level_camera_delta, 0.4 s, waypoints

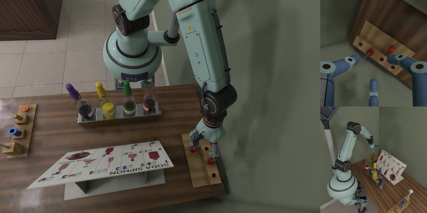R 244 612 149, 19 94 -28, -13 30 94, 58, tips 0 -37 147, 33 19 146, -32 19 146. Base. Camera 811, 9 89 44, 99 -10 0

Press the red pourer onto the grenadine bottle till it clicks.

R557560471520483518501i500500500m500500500 B500500500
